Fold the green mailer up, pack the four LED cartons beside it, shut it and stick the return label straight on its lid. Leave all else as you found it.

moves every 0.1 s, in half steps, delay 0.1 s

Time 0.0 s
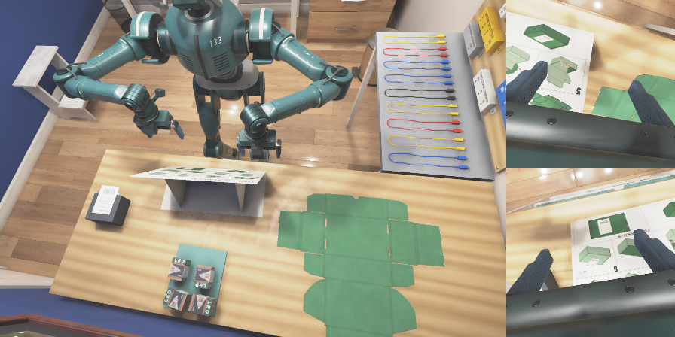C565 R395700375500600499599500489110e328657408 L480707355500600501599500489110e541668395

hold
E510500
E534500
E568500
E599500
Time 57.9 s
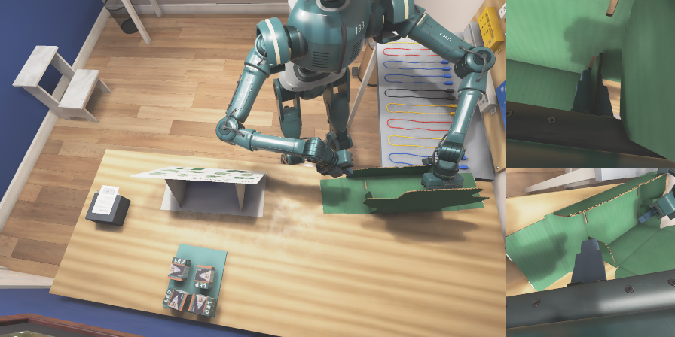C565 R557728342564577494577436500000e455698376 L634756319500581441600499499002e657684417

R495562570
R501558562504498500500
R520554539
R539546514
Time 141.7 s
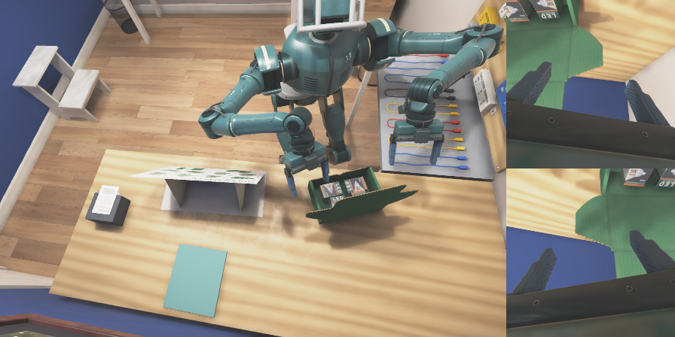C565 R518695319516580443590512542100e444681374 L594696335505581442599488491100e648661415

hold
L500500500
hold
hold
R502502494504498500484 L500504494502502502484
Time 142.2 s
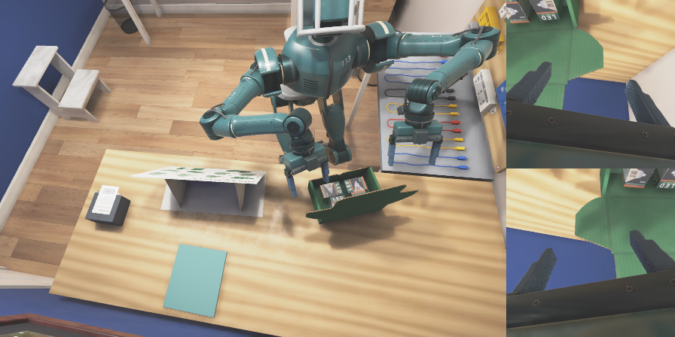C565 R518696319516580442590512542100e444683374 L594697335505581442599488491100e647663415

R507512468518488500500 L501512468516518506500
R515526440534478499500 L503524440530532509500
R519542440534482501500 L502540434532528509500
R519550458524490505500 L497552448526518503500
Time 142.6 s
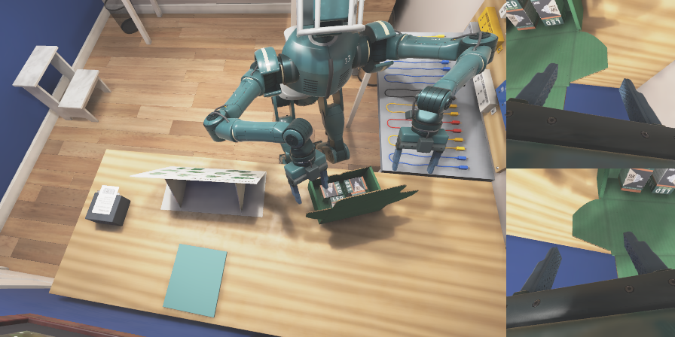C565 R519698312521587455586505550084e450684371 L594699328495587451597493478084e645666410

R515554472518496508500 L493556464520508498500
R513554478514500508487 L493556472518502496487
R508536492508502506500 L494538488512498496500
R502512508504502504476 L496514508506496496476
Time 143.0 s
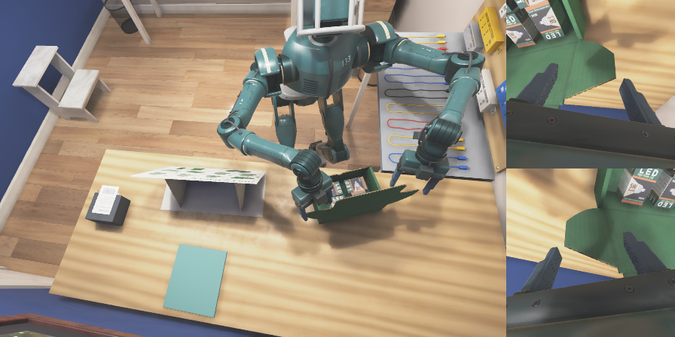C565 R523710305518594471584501555082e460686367 L593711319491594468595499469082e636672400

R498498518502504504500 L496498518502496498500
R500498518502504502481 L492498518502496500481
R502500518502502502500 L492500516
R506502520502502500483 L488500516502498498483
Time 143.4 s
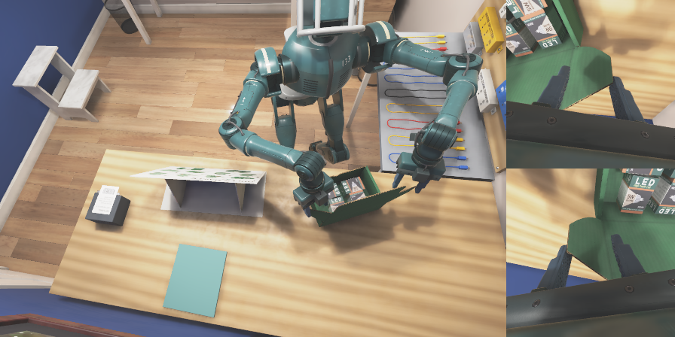C565 R522712307514595473585502552050e460686367 L593713322494596472596498472050e636672400

R508502520500502500500 L486502514500498498500
R512502520498504500483 L482502514498498498483
R512502520 L482502514498496500500
R514502520498502500484 L480502514498496500483
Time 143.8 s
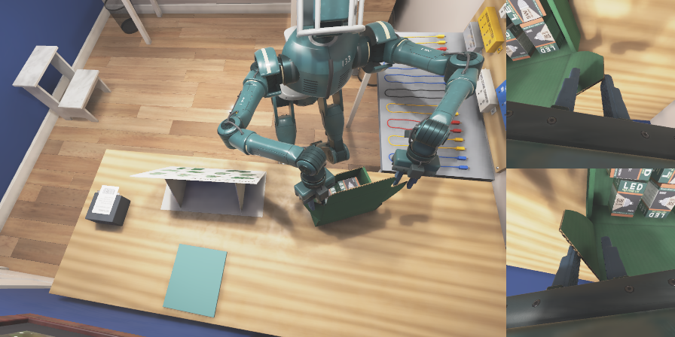C565 R524712311513595473586502551025e459686367 L590713325496596472596496474026e636671401

R512504518 L480502514
R512504518500502500488 L482500512498498500493
R508502512 L490500506
R504502504500502500500 L496500502500498500500
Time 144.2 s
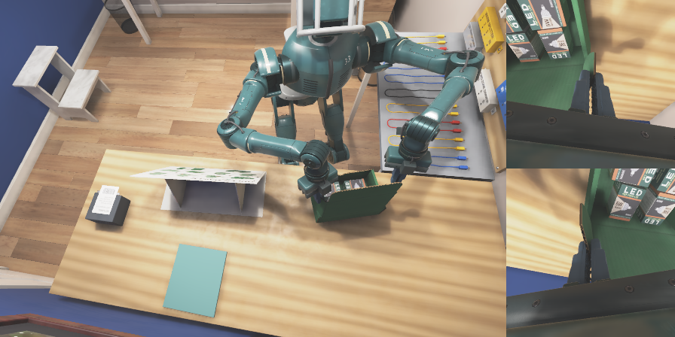C565 R526712315513595471587503549003e459686367 L586714328497595470597496476004e636670401

L498500500500498500495
hold
hold
hold
hold
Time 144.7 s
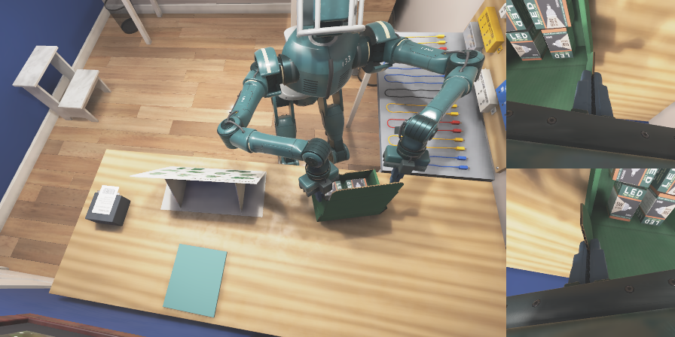C565 R527712315513595471587503548002e459686367 L586714328497595470597496477002e636670401

hold
hold
L500498498
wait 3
R508506502492516496500 L488504514492478500500
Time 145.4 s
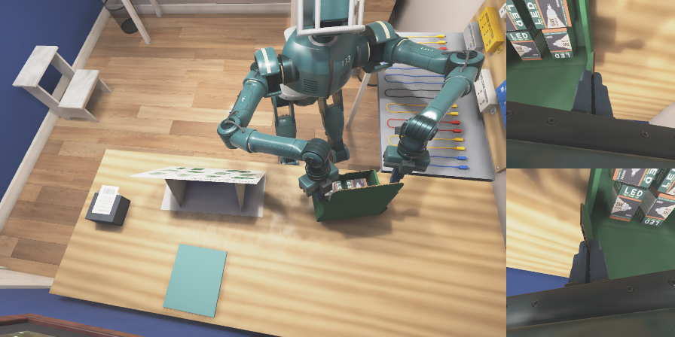C565 R527712315513595471587503548002e459686367 L586714328497595470597496477002e636670401

R514510506484534492500 L479510529484456502500e504476516
R516510508484542490500 L473510529484448504500
R516508506490544490500 L472510519488448506500
R516506504494544490500 L470508507490448508500
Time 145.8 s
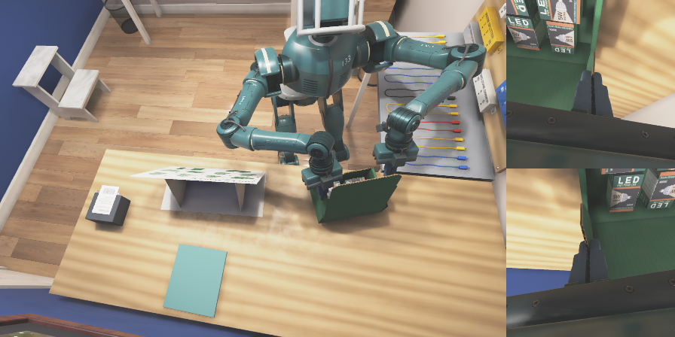C565 R529713317509591460597502526002e458687367 L582715333505592461600498508002e636667403

R514508506494542488500 L470508503488450508500
R508516516480530486500 L474518511476466505500
R501524526466516487500 L482528520462484497500
R497532530460504489500 L489536526458498493500
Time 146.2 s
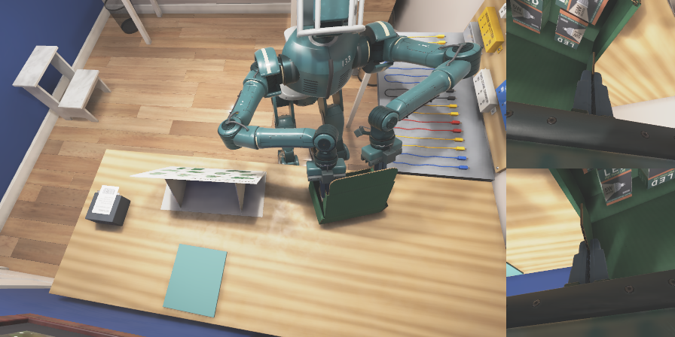C565 R531715319505584447600494500002e459687367 L577718335515586451592506538002e631664402

R495534530460498493500 L493538526458502491500
R495538530460494495500 L497540524460508487500
R493540526462490499500 L499542522462512485500
R493542524462488501500 L500544518464512481500
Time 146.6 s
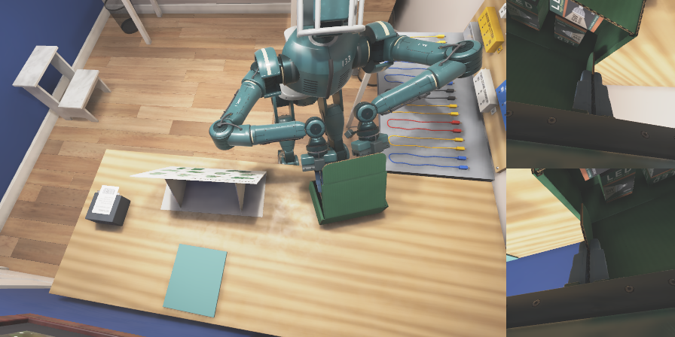C565 R530721325510562422599490505002e450693370 L576725340520563425594510533002e632663403

R494540520464488503500 L500542514468512481500
R496528514480492502500 L498526508482508488500
L498512504
R502510504 L496504500502502498500
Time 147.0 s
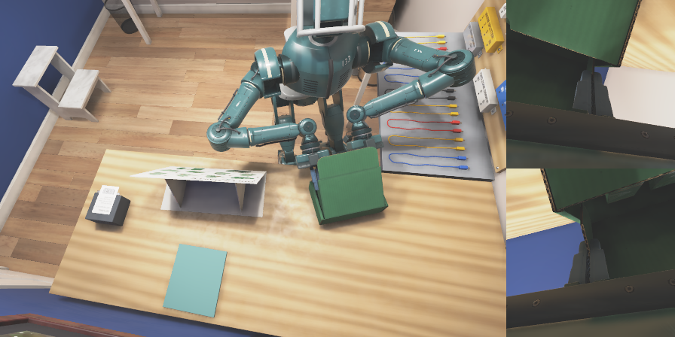C565 R528726328515541410599493513002e445699372 L577732343520544412596508526002e629667398

hold
L496502500
L496502500502502498510
L496502498502502498508
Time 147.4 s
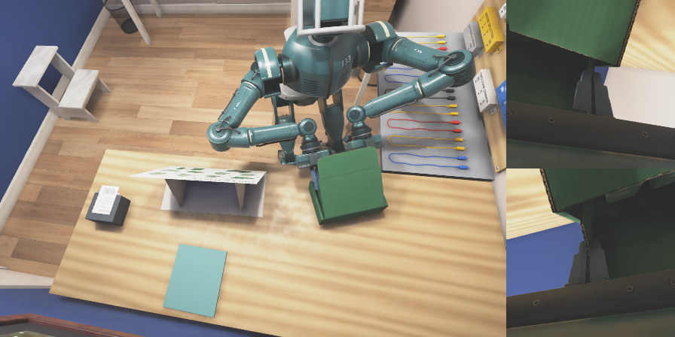C565 R529726328515541410599493513002e445700372 L577732343520544412596507526002e629667398

L498500498
hold
L500500500502500500510
hold
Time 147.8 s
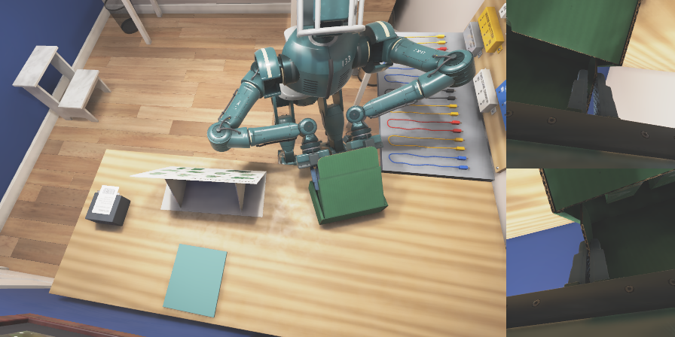C565 R529726328515541410599493513002e445700372 L576732343520545413597507525010e628667398

hold
hold
L500496502500502498500
L502476520508506496500
L507456534518510494530e527450545
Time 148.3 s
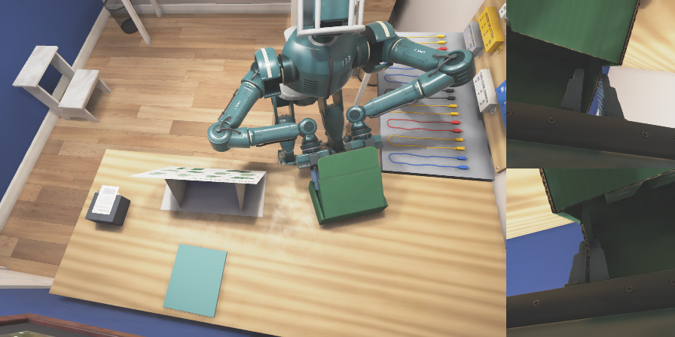C565 R529726328515541410599493513002e445700372 L576732343520545413597506525020e629667398

R500508502 L515444532528512497500
L519446522534510509500
L520462516535498537500
L520478512533482561500
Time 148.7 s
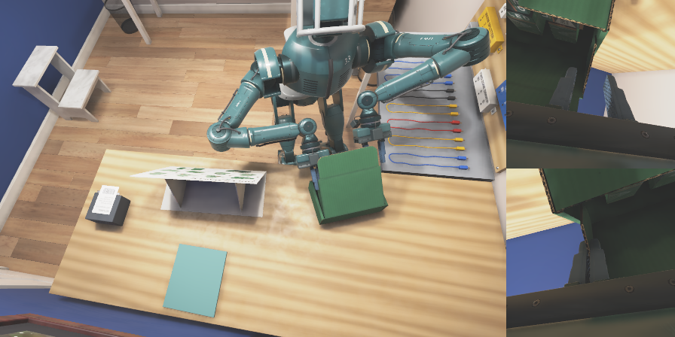C565 R529726328515542410599493513002e445700372 L579721349513560421598502518042e638658411

L520486512536474571500
L520488512536474571500
L520486510534474571500e559544549
L520488512536472571500
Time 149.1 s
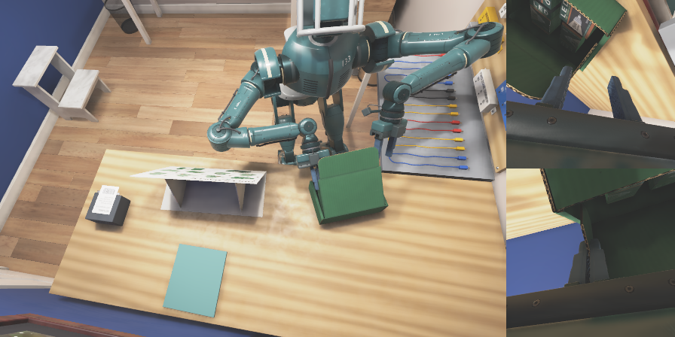C565 R529726328515542410599493513002e445699372 L583717352489579440583540538050e654666422

L518488512536472571500
L520490512536474571500
L520488512534474571500
L518488512536474569500
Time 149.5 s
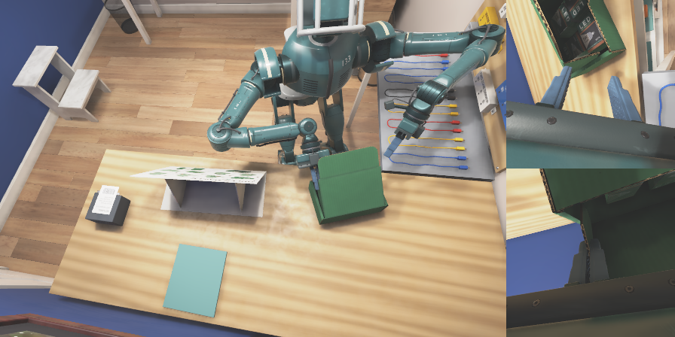C565 R529726328515542410599493513002e445699372 L588714354457578455544561566050e665677431

L512490508543472559500
L506492504553472549500e504512504
L496492500563474539500e492494480
L492494496571474530500e483488462
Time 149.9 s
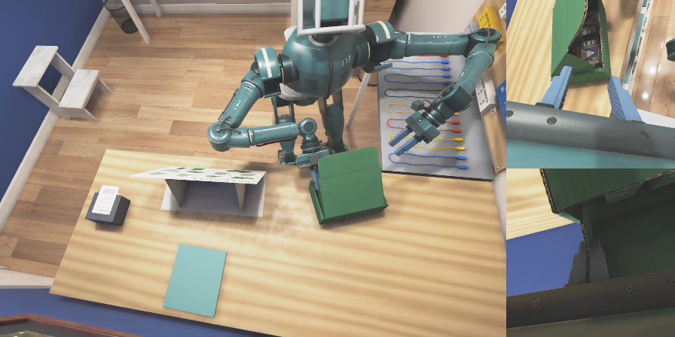C565 R529726328515542410599493513002e445699372 L591712356433566466501547588050e669684437

L488496494577476526500e479488454
L490496494577476526500e479492456
L490496494575476526500e479496458
L490496494575476524500
